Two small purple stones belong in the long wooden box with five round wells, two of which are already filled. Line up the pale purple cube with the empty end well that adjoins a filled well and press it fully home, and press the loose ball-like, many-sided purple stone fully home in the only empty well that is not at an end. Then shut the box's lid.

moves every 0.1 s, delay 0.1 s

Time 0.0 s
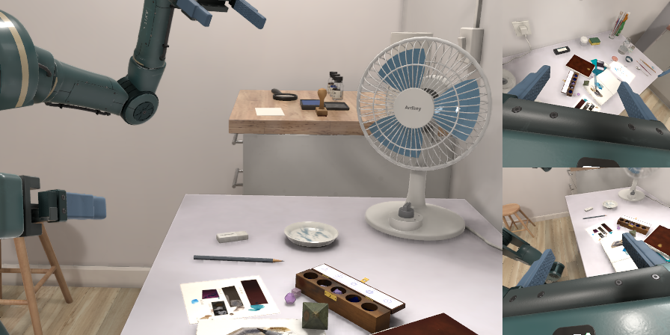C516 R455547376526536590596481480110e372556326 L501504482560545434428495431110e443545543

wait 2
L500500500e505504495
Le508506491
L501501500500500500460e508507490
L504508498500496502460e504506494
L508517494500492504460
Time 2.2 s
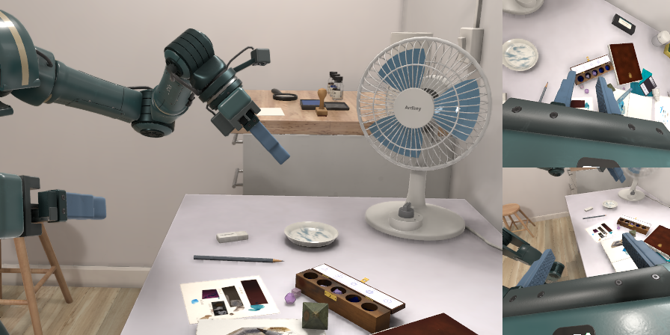C516 R455547376526536590596481480110e371556326 L520558460566575494507486401034e458551525

L504538483501483508500e514502474
L503539484501483508500e513501473
L503539485501484508500e512500473
L503540486501484508500e510501474
L504539487501484508500e509500474
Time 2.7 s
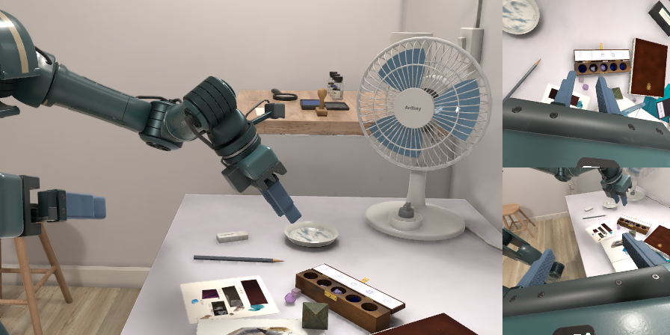C516 R455547376526536590596481480110e371556326 L522579451553583515539492408034e465553510

L504537491501486507500e508497478
L504532495500488506500e507495483
L504525499500490505500e504497488
L504518502500493504500
L502511502500496502500
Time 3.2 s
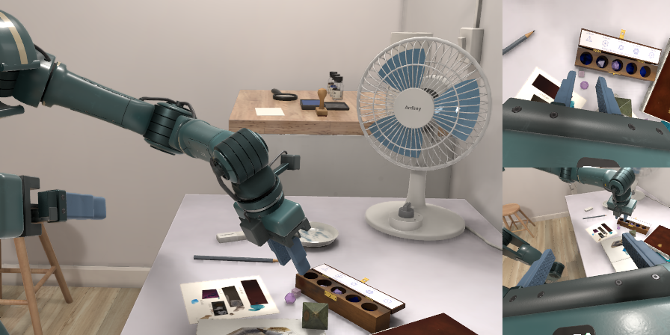C516 R455547376526536590596481480110e371556326 L524597447538588528561499421034e469552499

hold
hold
L500503501502501496487e501497502
L501507503505502493500
L501509504507502492500e501498501
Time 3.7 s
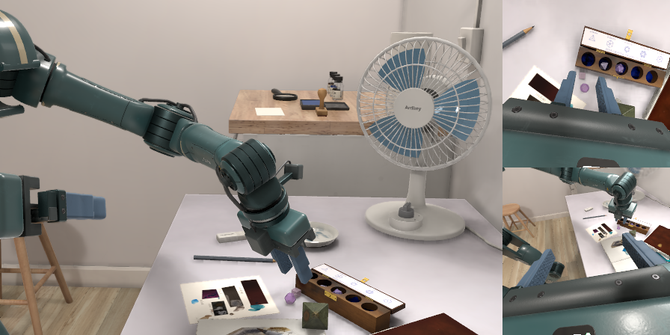C516 R455547376526536590596481480110e371556326 L524601448537588530563500423029e469552498

L500509503507502492500e501497501
L501509503505502493500e501497500
L501510503503501496500e501498500
L501511502
L501511502
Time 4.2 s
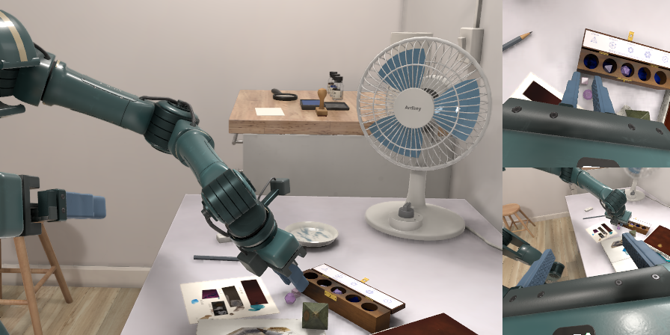C516 R455547376526536590596481480110e371556326 L525606450549579537561500421021e470551498

L501507501
hold
hold
hold
L500500500500500500488
hold
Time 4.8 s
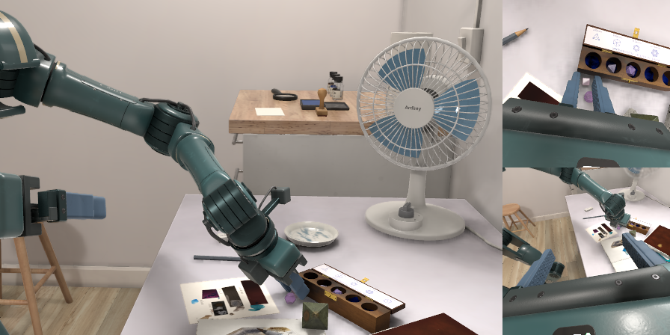C516 R455547376526536590596481480110e372556326 L525609450549579537561500421021e469552498

hold
hold
L500500500500500500496
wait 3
L500490500500501500500
L500480500500503500500
L500479499500508500500
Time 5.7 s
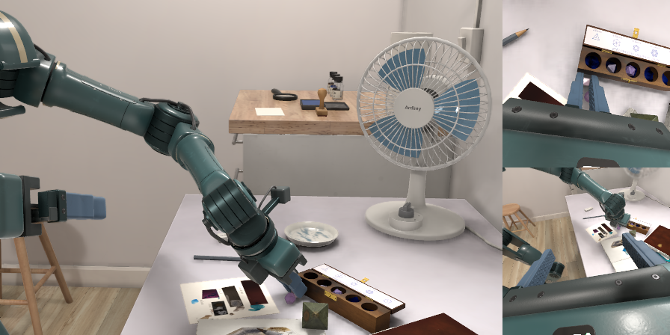C516 R455547376526536590596481480110e372556326 L525607450549579537560500420011e469551498

L500485499500514500500
L501489500500517500500
L502490500500517500500
L504491501500517500500
L505493503500517500500
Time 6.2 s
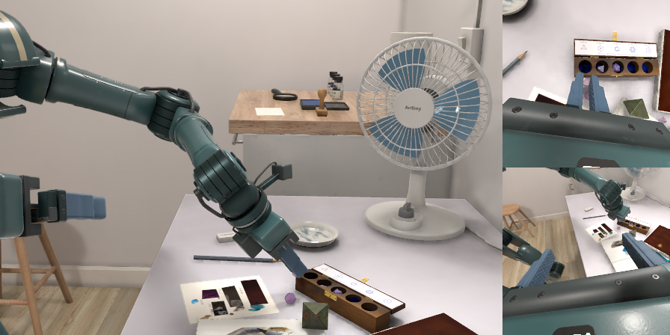C516 R455547376526536590596481480110e372556326 L526599450556579524540500408011e469546507

L507496504500517500500
L508498505500518500500
L508500505500518500500
L508502505499517499500
L506504504500514500500
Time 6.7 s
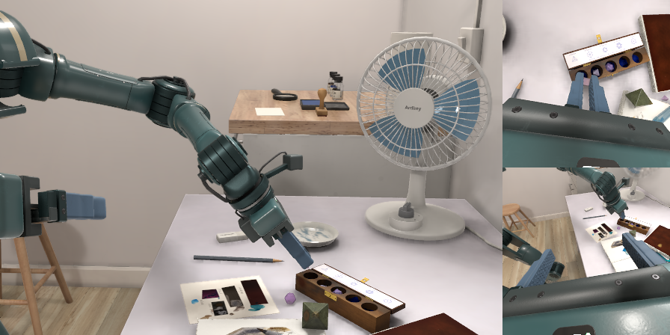C516 R455547376526536590596481480110e372556326 L529597452561579505508500400011e466542518

L504505503500512500500
L503504501500510500500
L502503501500507500500
L501502500
hold
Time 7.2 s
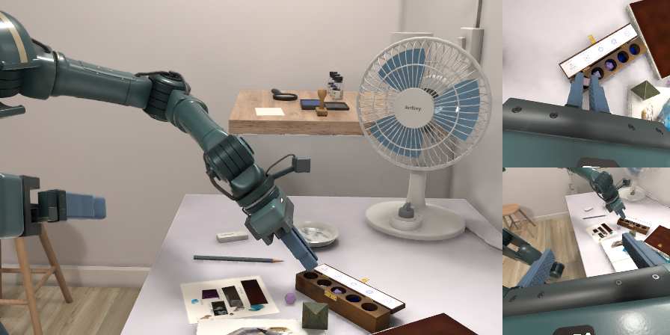C516 R455547376526536590596481480110e372556326 L532599453561579492487500401011e464540523

hold
hold
L500503501
L500506501
L500507501
L500506500
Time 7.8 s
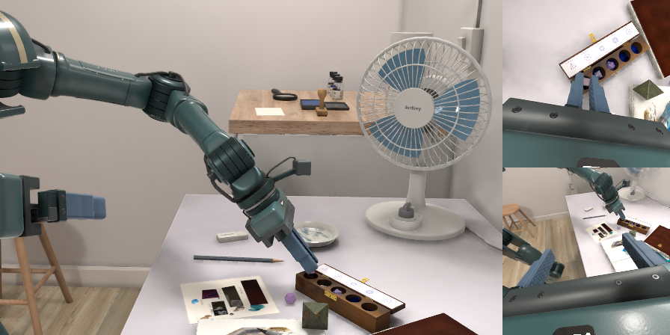C516 R455547376526536590596481480110e372556326 L532600454561579492486500401011e463541523

hold
hold
hold
L500500500500501500523
hold
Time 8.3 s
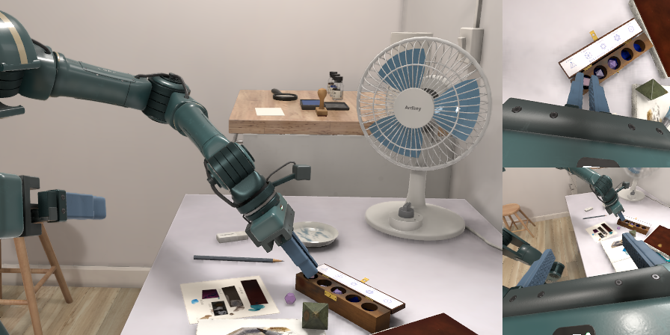C516 R455547376526536590596481480110e372556326 L532602454561579492486500401011e463541523

L500500500500500500500
hold
hold
hold
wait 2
L500497493
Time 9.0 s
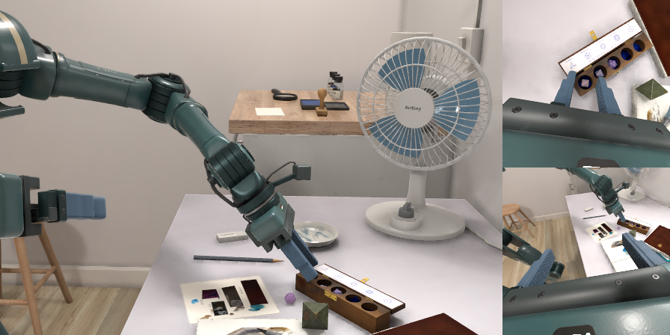C516 R455547376526536590596481480110e372556326 L532602454561579491486500401034e463541523

L500496487
L501499486
L501504490e504502491
L500508495e503500494
L499510498
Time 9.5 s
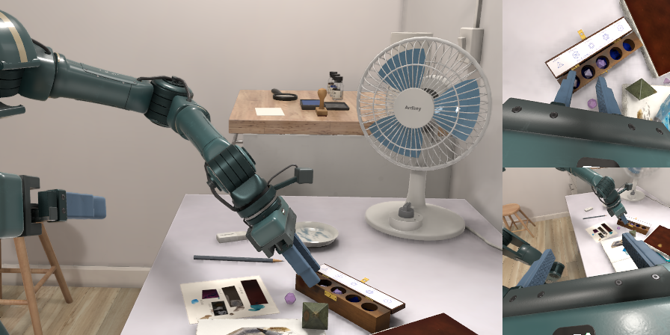C516 R455546376526536590596481480110e372556326 L532602448561579491486500401034e465542519

L499510499
L499511500
L499512500
hold
hold
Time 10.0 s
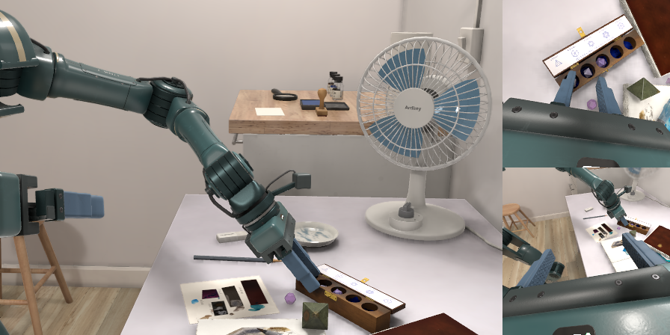C516 R455546376526535590596480480110e371556326 L532604448563578492486501401034e465543518

L499500500
L499490500499501502500
L496482499499504500500
L490480497499509499500
L486488496499513499500
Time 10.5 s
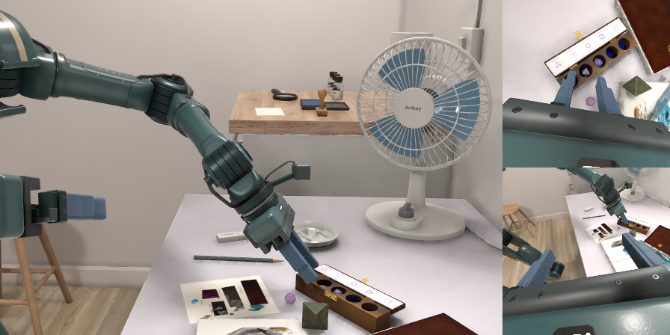C516 R455547376526536590596481480110e372556326 L530599448561578489482500402034e465541520

L485496495499516498500
L485502495499517498500
L487503495499517498500
L489505496499515498500
L491506496499512498500
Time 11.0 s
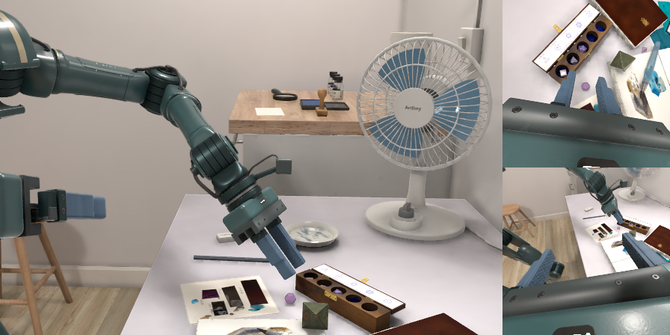C516 R455546376526536590596481480110e372556326 L523598445558576470454500411034e461538528

L493505497499509499500
L496504499500507499500
L498503500
L500501500500501500500
hold
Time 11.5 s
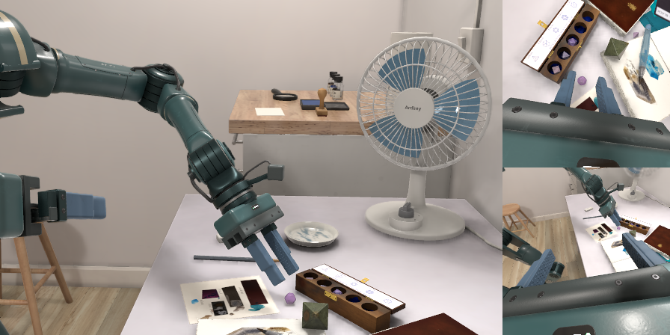C516 R455547376526536590596481480110e372556326 L521600444555574462443500418034e459537530

hold
L503507499500500500493
L507513498
L506515498
L504512499
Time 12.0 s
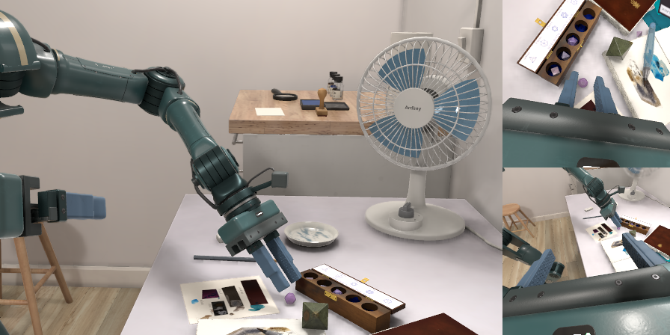C516 R455547376526536590596481480110e372556326 L523603444555574462443500418027e460539529

L502511499
L502509499
L501505499
hold
L500500500
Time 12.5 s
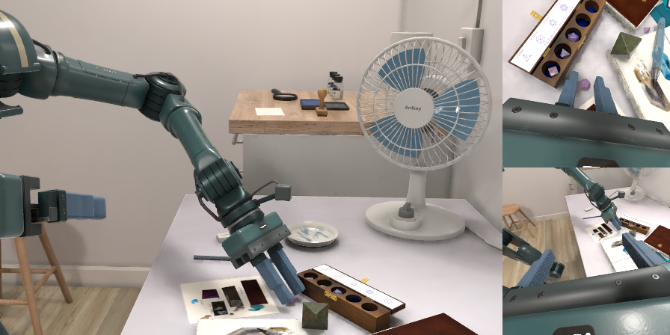C516 R455547376526536590596481480110e372556326 L523608443555574462443500418027e461541527

hold
L500500500499500500484
hold
hold
L500500500
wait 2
L500489500500501500490
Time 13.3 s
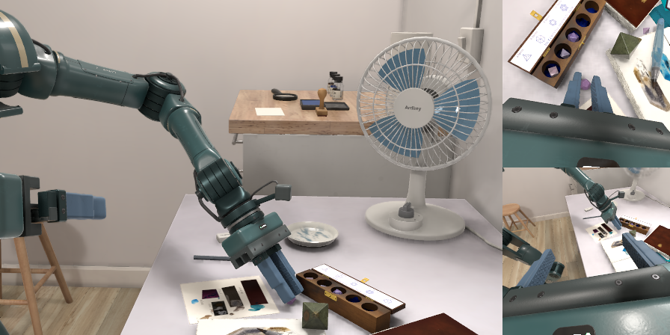C516 R455547376526536590596481480110e372556326 L523608443555574461443499418017e460541527

L501477499
L510472496501500500500e505488498
L521475492
L532485487
L537495485
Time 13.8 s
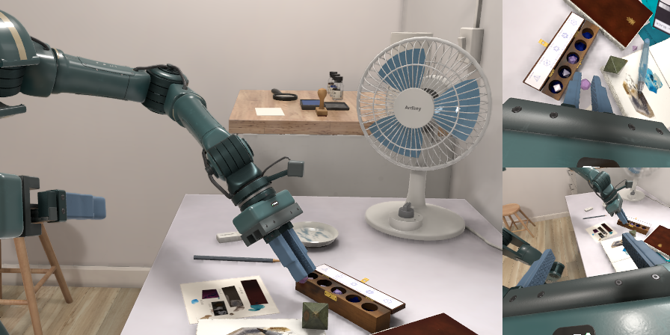C516 R455547376526536590596481480110e372556326 L530596441555574462442500418017e462537526

L535501486
L530503488
L522505491
L516506494
hold
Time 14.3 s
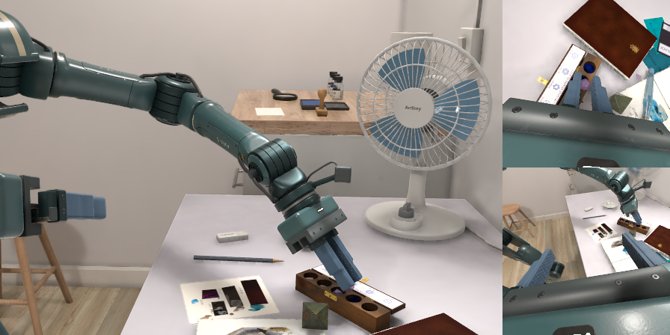C516 R455547376526536590596481480110e372556326 L545598434554575462442500418017e468540513

L502501499
hold
hold
L500504501
L501508502
L501509502
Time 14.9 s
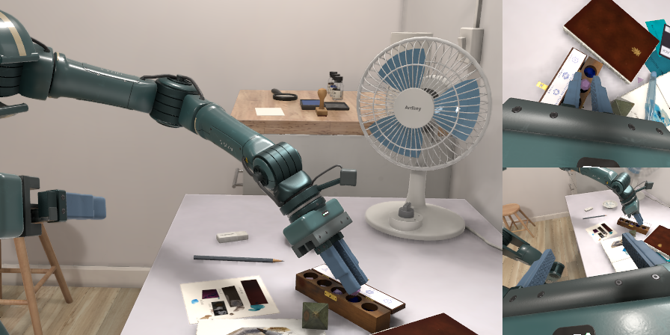C516 R455547376526536590596481480110e372556326 L546599434555574462442500418017e469541511

L500506500
L499503499
hold
hold
hold
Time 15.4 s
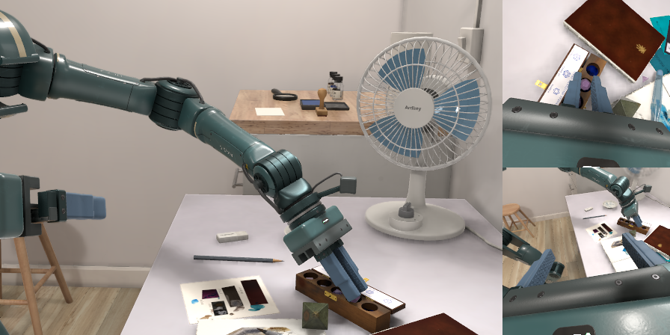C516 R455547376526536590596481480110e372556326 L547602434555574462442500418017e469542511

L500500500500500500510
L500500500500500500508
hold
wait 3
L498494499501507501500
L496488496501514502500
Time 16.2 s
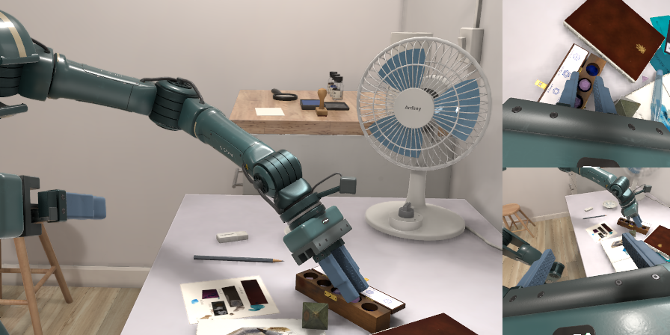C516 R455547376526536590596481480110e372556326 L547602434555574462442500418025e469542511

L493491494501515502500
L491499492501512501500
L493507494501507501500
L497511498
L499513501
